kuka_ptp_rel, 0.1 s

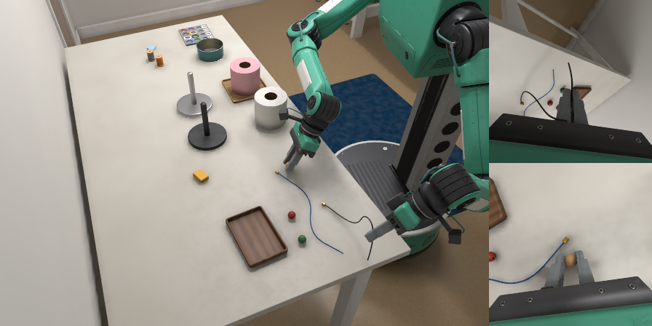R joints 69 -18 -87 67 -138 83 -90, 572 283 808, 46 9 -89, -4 -99 -12, 21. L joints 0 39 44 109 -123 96 106, 474 626 897, 63 -9 -77, 67 55 49, 3. Torso joints 567. Camera 835 1085 1676, -11 -69 -72, -98 19 -3

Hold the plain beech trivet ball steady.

R: PTP_REL {A1 -0.16, A2 1.71, A3 0.86, A4 1.62, A5 0.27, A6 -2.03, A7 -1.00}
R: GRIP(0.0)
L: PTP_REL {A1 1.31, A2 0.52, A3 -0.74, A4 1.76, A5 0.99, A6 -0.11, A7 -0.70}
L: GRIP(5.5)
